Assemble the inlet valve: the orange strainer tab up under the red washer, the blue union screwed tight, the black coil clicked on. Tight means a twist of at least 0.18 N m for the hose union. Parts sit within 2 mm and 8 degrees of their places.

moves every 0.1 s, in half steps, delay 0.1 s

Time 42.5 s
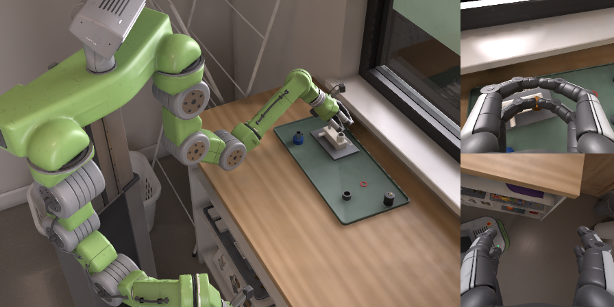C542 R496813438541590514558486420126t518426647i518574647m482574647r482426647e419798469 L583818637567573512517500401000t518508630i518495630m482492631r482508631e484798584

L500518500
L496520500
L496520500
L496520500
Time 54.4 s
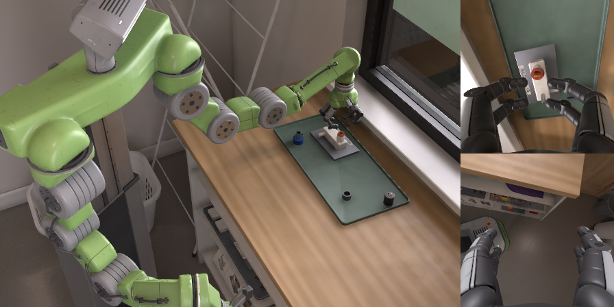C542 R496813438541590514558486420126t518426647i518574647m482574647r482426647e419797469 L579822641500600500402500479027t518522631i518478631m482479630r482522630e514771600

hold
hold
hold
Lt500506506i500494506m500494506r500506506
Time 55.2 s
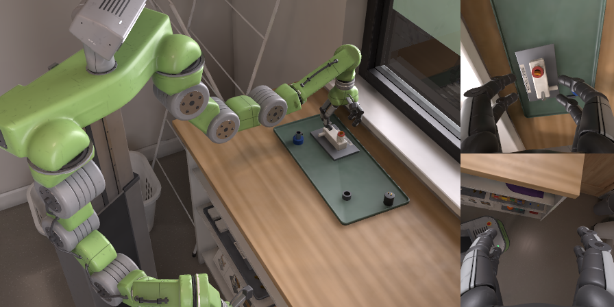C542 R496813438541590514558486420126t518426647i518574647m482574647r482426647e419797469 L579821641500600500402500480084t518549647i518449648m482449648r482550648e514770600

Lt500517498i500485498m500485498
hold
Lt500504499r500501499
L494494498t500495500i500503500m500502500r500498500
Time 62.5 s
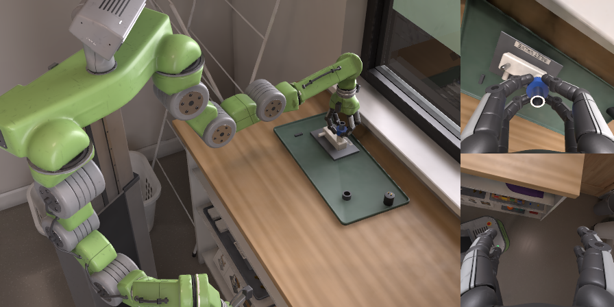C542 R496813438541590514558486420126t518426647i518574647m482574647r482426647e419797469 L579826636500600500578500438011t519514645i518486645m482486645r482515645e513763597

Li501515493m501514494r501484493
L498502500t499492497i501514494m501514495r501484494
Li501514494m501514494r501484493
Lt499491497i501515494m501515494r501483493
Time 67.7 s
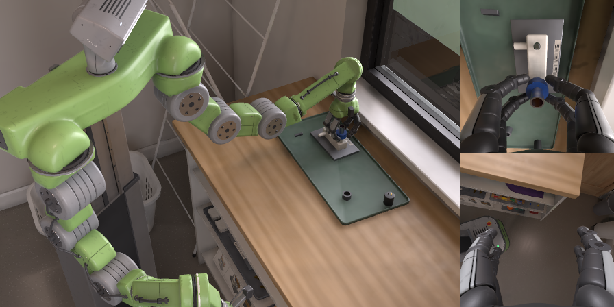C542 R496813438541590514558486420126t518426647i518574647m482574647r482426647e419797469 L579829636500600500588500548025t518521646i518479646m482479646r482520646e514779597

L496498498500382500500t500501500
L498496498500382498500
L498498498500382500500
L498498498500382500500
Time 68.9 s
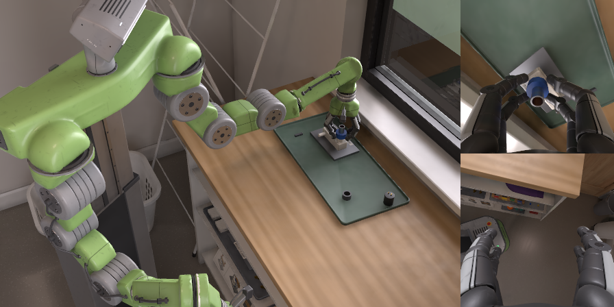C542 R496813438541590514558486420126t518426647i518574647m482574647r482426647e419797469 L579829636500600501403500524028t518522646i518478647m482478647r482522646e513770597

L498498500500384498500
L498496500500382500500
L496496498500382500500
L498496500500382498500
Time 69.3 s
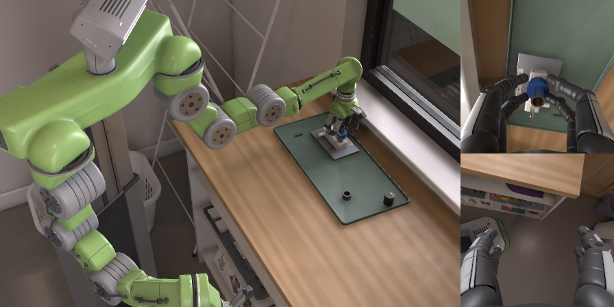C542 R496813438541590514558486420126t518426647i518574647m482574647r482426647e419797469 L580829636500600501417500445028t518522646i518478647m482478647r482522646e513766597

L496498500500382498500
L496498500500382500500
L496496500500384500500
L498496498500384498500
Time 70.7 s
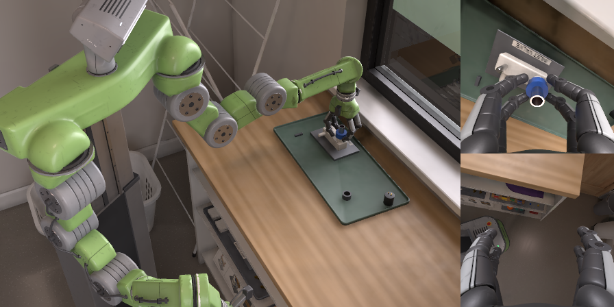C542 R496813438541590514558486420126t518426647i518574647m482574647r482426647e419797469 L579828636500600500578500438028t518522646i518478647m482478647r482522646e513757597

Li500506500m500505500
Lt500496499i500507498m500506498r500494498
Lt500485493i500523489m500522490r500478490
Lt500475487i500535479m500535480r500465480
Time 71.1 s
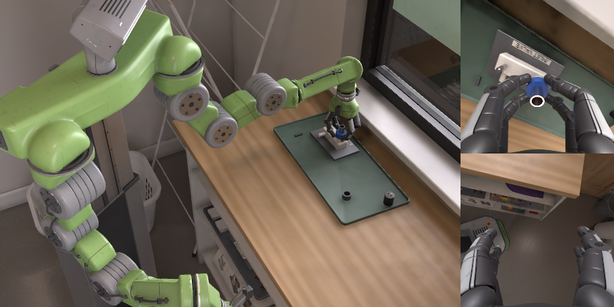C542 R496813438541590514558486420126t518426647i518574647m482574647r482426647e419797469 L579828636500600500578500438018t518517646i518483647m482483647r482517646e513757597

Re502498500 L498496500500524500500t500476488i500533481r500467482e500522500
L498494500500568500500t499479489i500530483m500531483r500470484
L498494500500602498500t498483491i500529484m500529484r500471484
L498494498500616498500t498486493i500525487m500525487r500474487
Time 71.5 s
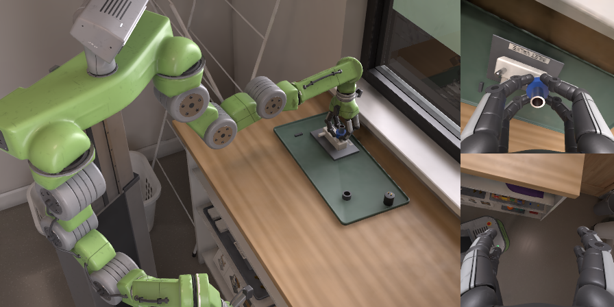C542 R496813438541590514558486420126t518426647i518574647m482574647r482426647e419797469 L579829636500600500564500423008t520511644i518487645m482487645r482514645e513761597

L498496498500618498500t498488494i500523489m500523489r500477489
L498496498500620500500t498489495i500521490m500521490r500479490
L498496498500618500500t498490495i500519491m500519491r500480491
L498496498500618500500t498491496i500518492m500518492r500482492
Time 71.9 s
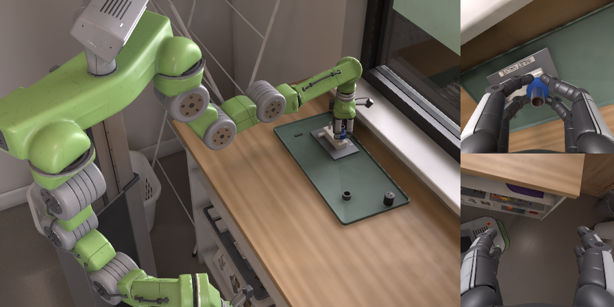C542 R496813438541590514558486420126t518426647i518574647m482574647r482426647e419797469 L579829636500600500486500401009t520512644i518487645m482486645r482514645e513764597

L498496498500618498500i500517492m500517492
L496496498500618498500t498492497i500516493m500517493r500483493
L496496500500618500500
L496496500500616500500m500516493r500484493
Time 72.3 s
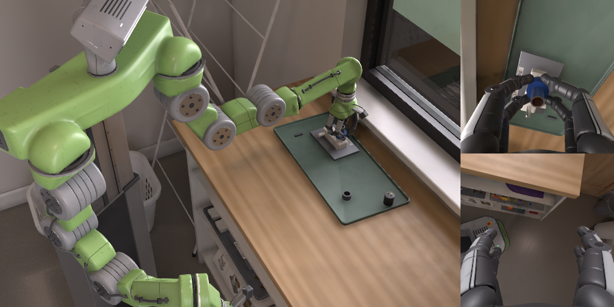C542 R496813438541590514558486420126t518426647i518574647m482574647r482426647e419797469 L579829636500600500417500444009t520512645i518487645m482486645r482514645e513768597

L496496500500618500500t499492497i500515494m500515494r500485494
L496496500500618500500t499493497i500513495m500514495r500486495
L496496500500618500500t499494497i500512495m500513495r500487495
L496498500500618500500t499495498i500511496m500512496r500489496
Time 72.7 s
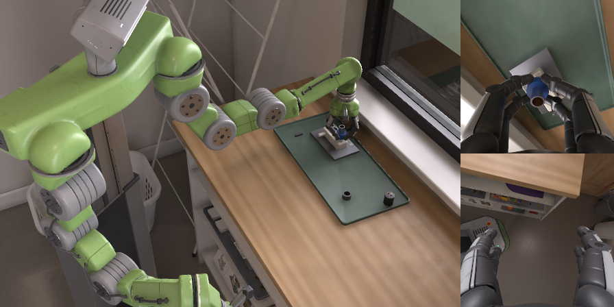C542 R496813438541590514558486420126t518426647i518574647m482574647r482426647e419797469 L579829636500600500403500523010t520513645i518487645m482486645r482514645e513770597

L496498500500618500500t498496498i500509496m500510496r500490496
L498498500500618500500
L498498500500618500500t499497499i500509497m500509497r500491497
L498498500500618500500t499496498i500510496m500510496r500490496
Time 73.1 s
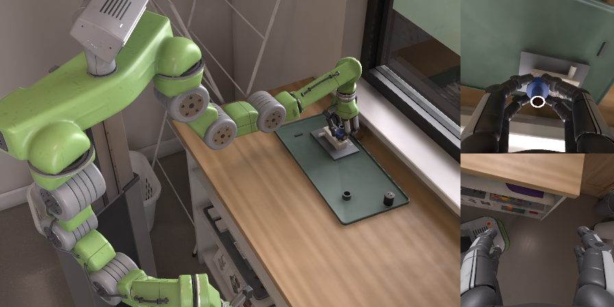C542 R496813438541590514558486420126t518426647i518574647m482574647r482426647e419797469 L579829636500600500443500582011t520513645i518486645m482485646r482515645e513773597

L498498500500618500500t499494497i500512495m500513495r500487495
L498498500500616500500r500488495
L498498500500618500500r500487495
L498498500502618500500t499493497i500514494m500515494r500485494
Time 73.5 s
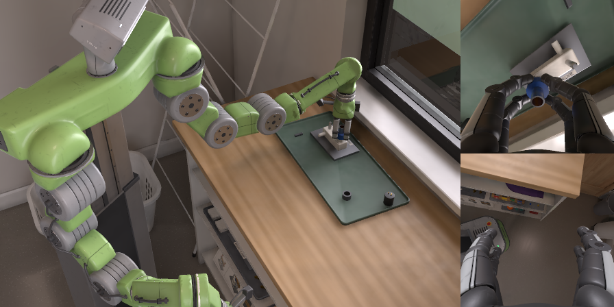C542 R496813438541590514558486420126t518426647i518574647m482574647r482426647e419797469 L579829636500600500532500595011t520513645i518486645m482485646r482515645e513775597

L498498500502618500500t499492497i500516493m500517493r500484493
L498498500500618500500t499491497r500483493
L498498500500592500500r500484493
L498498500500548498500t498493497i500515494m500516494r500485494
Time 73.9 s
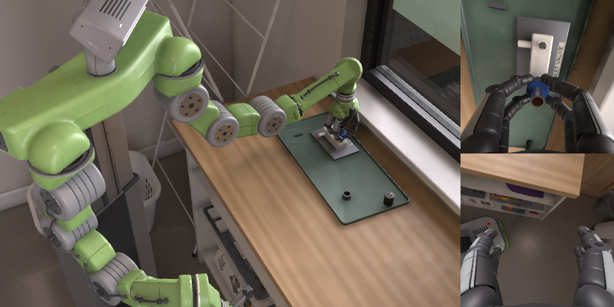C542 R496813438541590514558486420126t518426647i518574647m482574647r482426647e419797469 L579829636500600500592500539010t520512645i518487645m482486646r482514645e514778597

Lt498495498i500512495m500513495r500488495
Lt498497498i500510496m500510496r500490496
Lt499497499i500508497m500509497r500492497
Lt499498499i500506498m500507497r500493498
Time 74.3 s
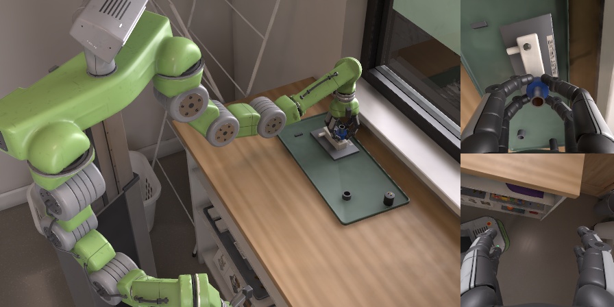C542 R496813438541590514558486420126t518426647i518574647m482574647r482426647e419797469 L579829636500600500598500519010t520513645i518486645m482485646r482514645e513778597

Lt499502500i500500499m500501499r500499499
Lt499507501i500494501m500495500r500505501
Lt499509501i500492501m500493501r500507501
Lt499509501i500492501m500493501r500508501
Lt500504501i500494501
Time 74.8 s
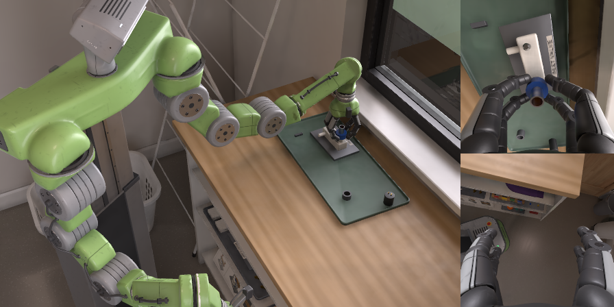C542 R496813438541590514558486420126t518426647i518574647m482574647r482426647e419797469 L579829636500600500598500519021t519519646i518482646m482481646r482518646e513778597

L496498500500476500500i500498500m500498500r500502500
L496496500500430500500t500499500
L496498500500396500500
L498498498500384500500
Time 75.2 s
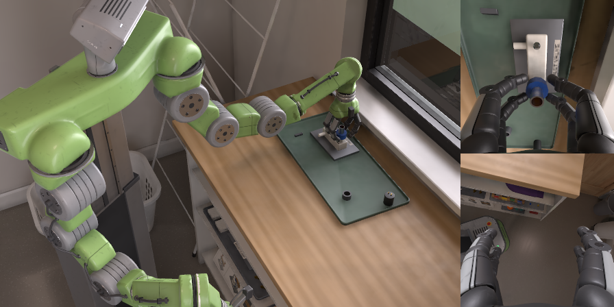C542 R496813438541590514558486420126t518426647i518574647m482574647r482426647e419797469 L579829636500600500587500549030t519523647i518477646m482477646r482523646e513778597

L498498498500384500500
L498496500500384500500
L496498500500382500500
L496498500500382500500
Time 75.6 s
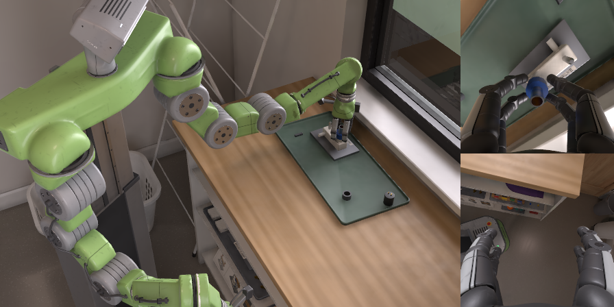C542 R496813438541590514558486420126t518426647i518574647m482574647r482426647e419797469 L579829636500600500524500597029t519522646i518477646m482477646r482523646e513775597

L496498500500382500500
L498496498500382498500
L498496498500382498500e500490500
L498498498500384500500
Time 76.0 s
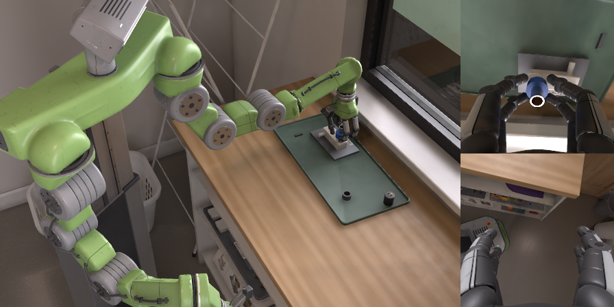C542 R496813438541590514558486420126t518426647i518574647m482574647r482426647e419797469 L579829636500600500444500583029t519522646i518477646m482477646r482523646e513771597

L498498500500382500500
L496498500500382500500
L496496500500382498500
L496496500500384498500
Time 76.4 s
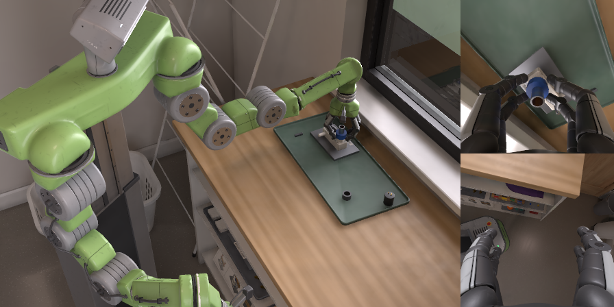C542 R496813438541590514558486420126t518426647i518574647m482574647r482426647e419797469 L579829636500600500401500513029t519522646i518477646m482477646r482523646e513768597

L496496500500384498500
L498496500500382500500e502494502
L498498498500382500500
L498498498500382500500
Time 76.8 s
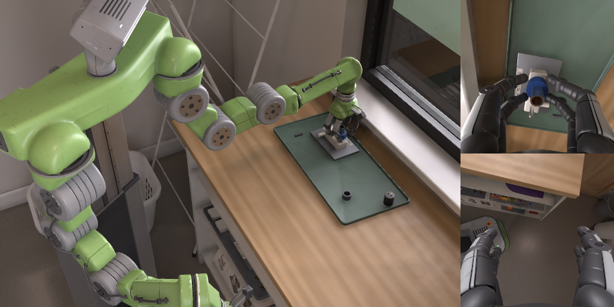C542 R496813438541590514558486420126t518426647i518574647m482574647r482426647e419797469 L579829636500600500423500436029t519522646i518477646m482477646r482523646e513765597

L498496500500382498500
L496498500500382498500
L496498500500382500500
L498496500500384500500
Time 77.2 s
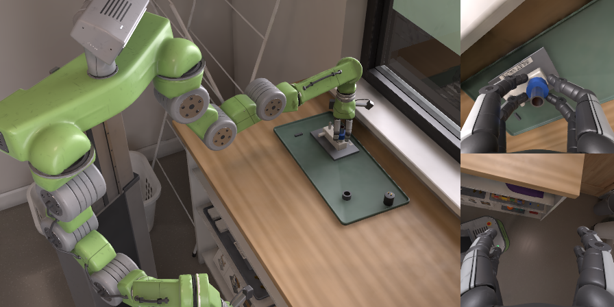C542 R496813438541590514558486420126t518426647i518574647m482574647r482426647e419797469 L579829636500600500496500400029t519522646i518477646m482477646r482523646e513761597

L498496500500384500500
L496498498500382498500
L496498498500406500500
L496498500500452500500
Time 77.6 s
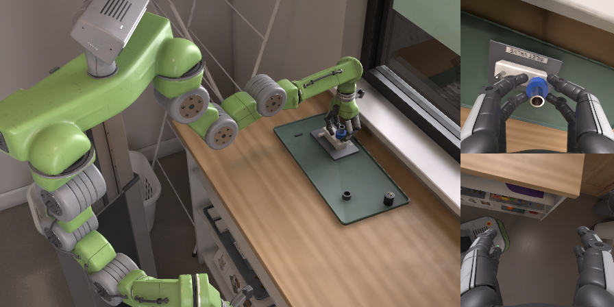C542 R496813438541590514558486420126t518426647i518574647m482574647r482426647e419797469 L579829636500600500564500423029t519522646i518477646m482477646r482523646e513758597

L498496500
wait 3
Lt500498500i500502500m500502500r500498500
Lt500496500i500504500m500505500r500496500
Lt500496500i500504500
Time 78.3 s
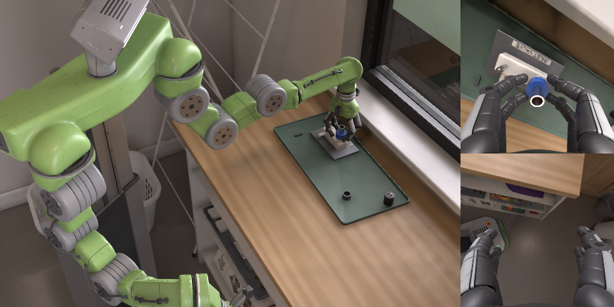C542 R496813438541590514558486420126t518426647i518574647m482574647r482426647e419797469 L579829636500600500578500438029t519522646i518477646m482477646r482523646e513758597

Lt500496500i500504500m500505500r500496500
Lt500499500i500501500m500501500r500499500
Lt500489496i500516494m500516494r500484494
Lt500475488i500535481m500535481r500465481
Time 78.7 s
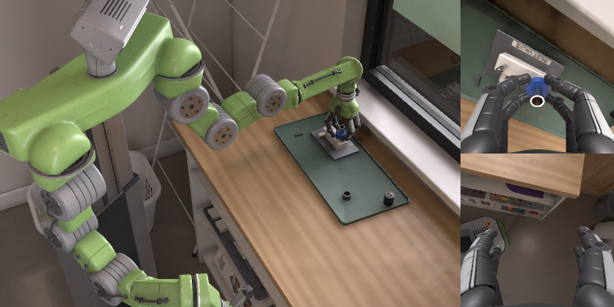C542 R496813438541590514558486420126t518426647i518574647m482574647r482426647e419797469 L579829636500600500578500438020t519518646i518482646m482482646r482519646e513758597

Lt500466479i500546467m500546467r500454467
L498496500500506500500t499473484i500540474m500539474r500460474e500508500
L500496500500546498500t498479488i500534479m500532480r500466480
L500496500500588498500t497483491i500529484m500527484r500472484
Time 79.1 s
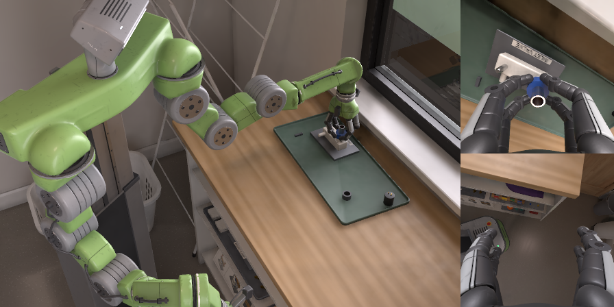C542 R496813438541590514558486420126t518426647i518574647m482574647r482426647e419797469 L579829636499600500577500437009t521511644i518486645m482489644r482513644e513759597

L500496500500612498500t497486493i500525487m500523488r500476488
L500496500500618498500t498488495i500523490m500520490r500479490
L500496498500620498500t498489495i500521491m500518491r500481491
L500496498500620498500t498490496i500519492m500516492r500482492
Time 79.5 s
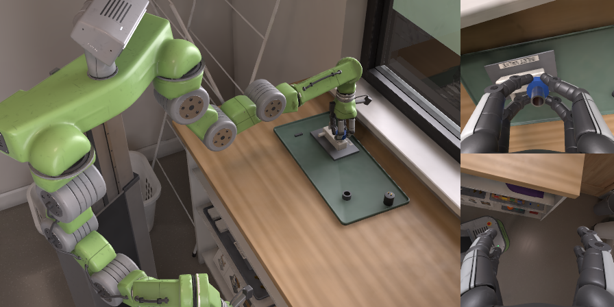C542 R496813438541590514558486420126t518426647i518574647m482574647r482426647e419797469 L579829636500600500518500402010t521512644i518486645m482489644r482513645e513763597

L498496498500620500500t498492496i500517493m500514493r500485493
L498496498500618500500t498493497i500515494m500513495r500486495
L498496498500618500500t498494497i500514494m500511495r500488495
L498496498500618500500i500513495r500488495
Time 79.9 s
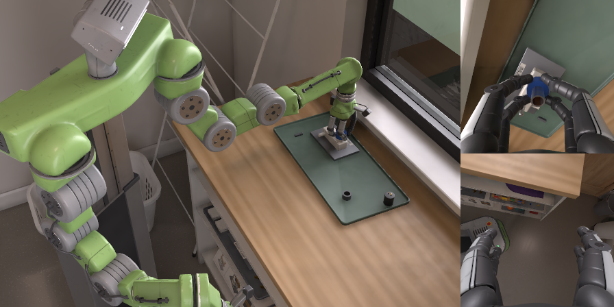C542 R496813438541590514558486420126t518426647i518574647m482574647r482426647e419797469 L579829636500600500431500427011t520512645i518486645m482488645r482514645e513766597

L496498498500618500500i500512495m500510495r500489495
L496498498500618500500m500511495r500488495
L496498498500618500500t498493497i500514494m500513494r500486494
L496498498500618500500t498491496i500516493m500515493r500484493
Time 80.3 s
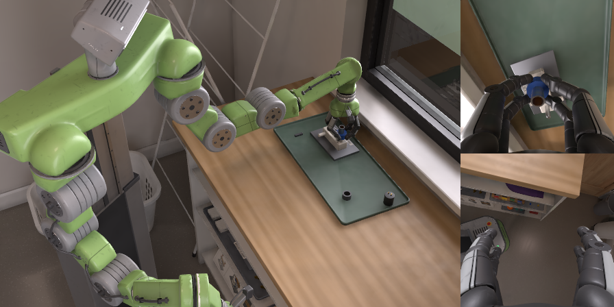C542 R496813438541590514558486420126t518426647i518574647m482574647r482426647e419797469 L580829636500600500400500503011t520513645i518485645m482487645r482514645e513769597

L496498498500618500500i500517493m500516493
L496498500500618500500
L496498500500618500500
L496498500500618500500
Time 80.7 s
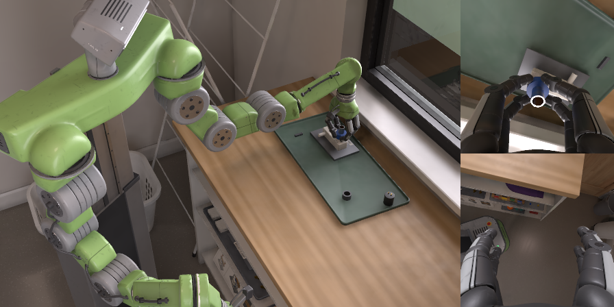C542 R496813438541590514558486420126t518426647i518574647m482574647r482426647e419797469 L580829636500600500427500569011t520513645i518486645m482488645r482514645e513773597

L496498500500618500500
L496498500502618500500
L496498500502616500500
L496498500500616500500
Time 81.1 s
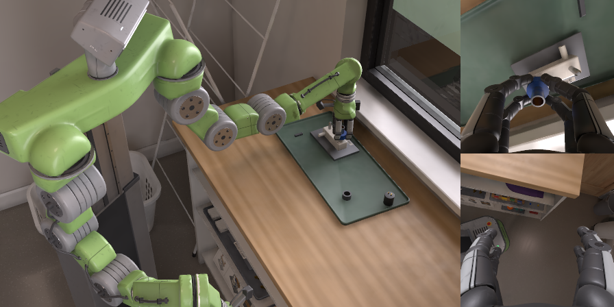C542 R496813438541590514558486420126t518426647i518574647m482574647r482426647e419797469 L579829636500600500512500599011t520513645i518486645m482488645r482514645e513775597

L498498502500618500500
L498498502500618500500
L498498502500618500500
L498498502500610500500
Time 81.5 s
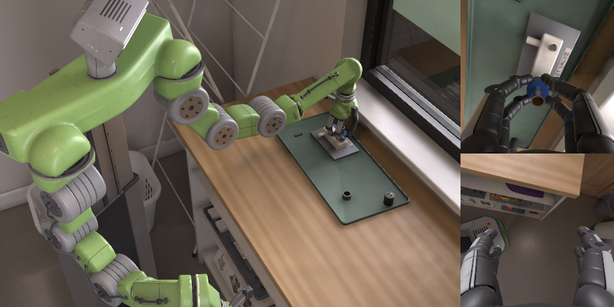C542 R496813438541590514558486420126t518426647i518574647m482574647r482426647e419797469 L579829636500600500582500558011t520513645i518486645m482488645r482514645e514778597

L498498500502572500500
hold
L498498500500504498500
hold
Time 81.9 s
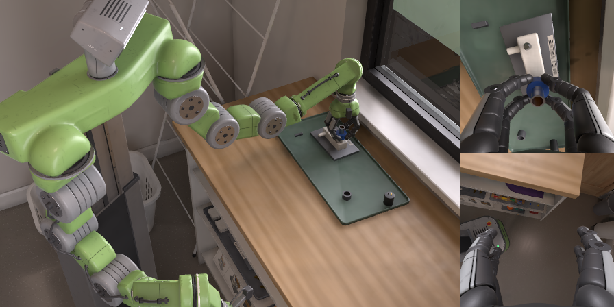C542 R496813438541590514558486420126t518426647i518574647m482574647r482426647e419797469 L579829636499600500598500519011t520513645i518486645m482488645r482514645e514779597

hold
Lt499493497i500512495m500511495r500488495
Lt500498500i500504499m500504499r500496499
Lt500501500i500499500m500499500r500501500
Lt500501500i500499500m500499500r500501500
Lt499502500i500499500m500498500r500502500
Lt499503500i500498500m500498500r500502500
Lt499504500i500497500m500497500r500504500
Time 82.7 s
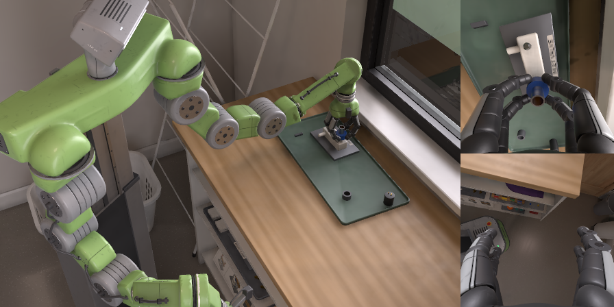C542 R496813438541590514558486420126t518426647i518574647m482574647r482426647e419797469 L579829636500600500598500519015t521514645i518483646m482486645r482515645e514779597

Lt500504500m500497500r500504500
Lm500497500
Lt500501500r500501500
L498496500500492500500t500499500i500501500r500499500
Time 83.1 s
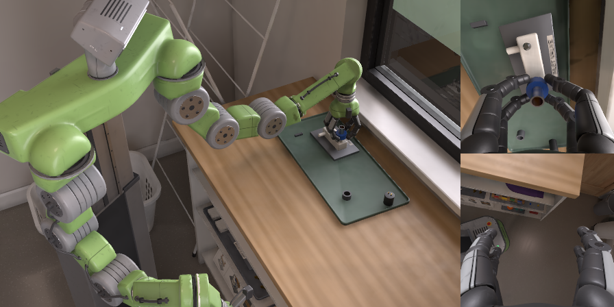C542 R496813438541590514558486420126t518426647i518574647m482574647r482426647e419797469 L579830636500600500598500519022t520519645i518480646m482482645r482519645e514779597

L498496500500454500500
L498498500500412500500m500501500
L496498498500388500500
L498496500500382500500t499501500i500499500m500499500r500501500
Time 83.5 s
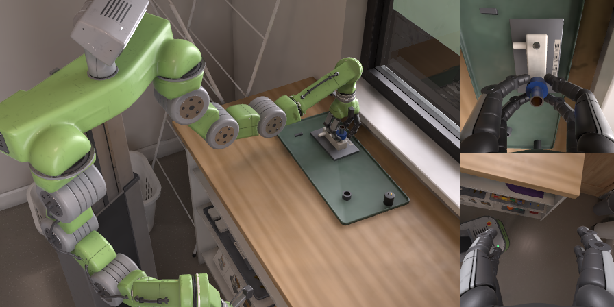C542 R496813438541590514558486420126t518426647i518574647m482574647r482426647e419797469 L579829636500600500588500548021t520518645i518481646m482481645r482519645e514778597

L498496500500382500500
L496498500500382500500t499502501i500498501m500498501r500502501
L496498498500382500500t500503501m500498501r500502501
L498498498500382500500i500498501m500498501
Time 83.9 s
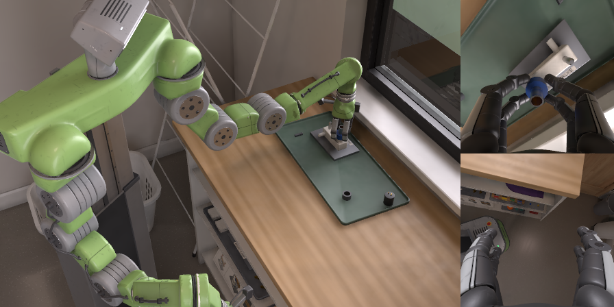C542 R496813438541590514558486420126t518426647i518574647m482574647r482426647e419797469 L579829636500600500523500597023t519519645i518480646m482480645r482520645e513775597

L498498500500384500500r500502500
L498498500500384498500t499501500m500498500r500502500e500490500
L496496500500382498500i500499500
L496498500500382500500t499501501r500501501
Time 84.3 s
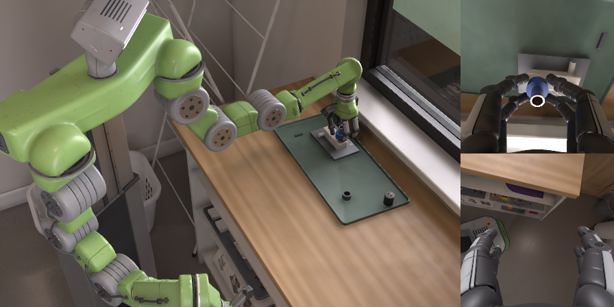C542 R496813438541590514558486420126t518426647i518574647m482574647r482426647e419797469 L579829636500600500453500588027t519521646i518479647m482479646r482521646e513771597

L498496500500382500500
L498496498500382500500
L496498498500384500500
L496498500500382500500e500494500
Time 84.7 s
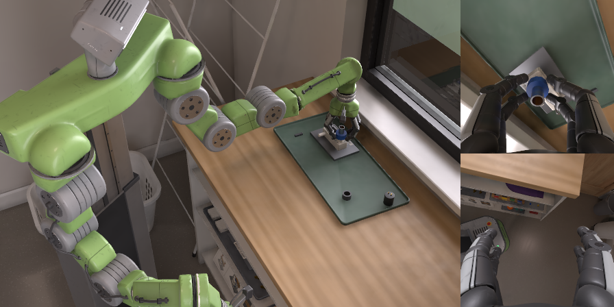C542 R496813438541590514558486420126t518426647i518574647m482574647r482426647e419797469 L579829636500600500403500524028t518522647i518478647m482477646r482523647e513768597

L498496500500382498500e500500500
L498496500500382498500e500500500
L498496500500382500500e502498500
L496498500500382500500
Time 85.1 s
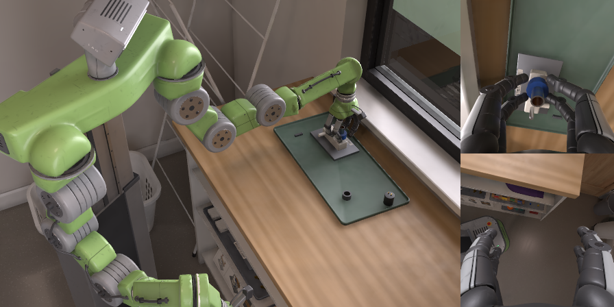C542 R496813438541590514558486420126t518426647i518574647m482574647r482426647e419798469 L579829636500600500417500444029t518522647i518478647m482477646r482523647e513767597

Re502498500 L496498500500382500500e500504500
L496498498500384500500
L496498498500384500500
L498496500500382498500
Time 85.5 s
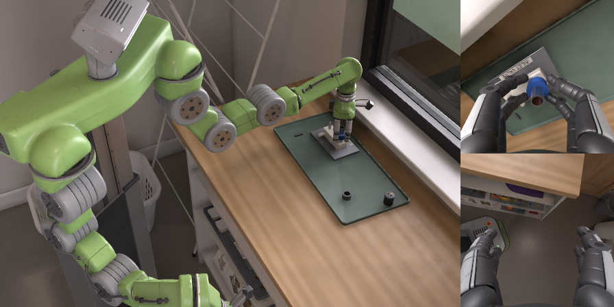C542 R496813438541590514558486420126t518426647i518574647m482574647r482426647e419797469 L579829636500600500496500400029t518522647i518478647m482477646r482523647e513766597

L498498500500382498500
L498498500500390500500
L498496498500428500500
hold
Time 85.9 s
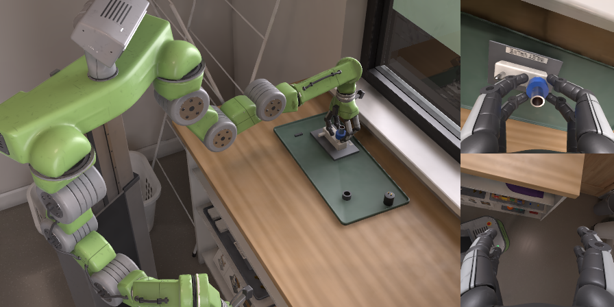C542 R496813438541590514558486420126t518426647i518574647m482574647r482426647e419797469 L579829636500600500570500428029t518522647i518478647m482477646r482523647e513761597

hold
L496498500
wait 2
Lt500494500i500505500m500504500r500494500
hold
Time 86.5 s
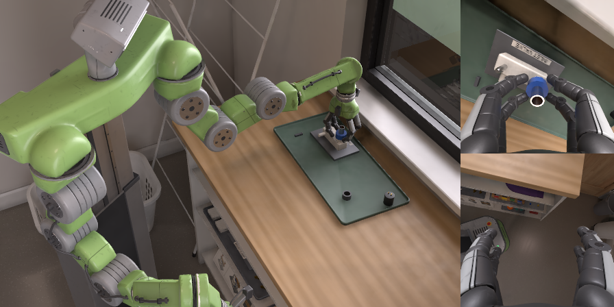C542 R496813438541590514558486420126t518426647i518574647m482574647r482426647e419797469 L579829636500600500578500438029t518522647i518478647m482477646r482523647e513761597

Lt500494500i500505500r500494500
Lt500496500i500505500m500504501r500495500
Lt500499500m500504501
Li500501500m500505500r500499499
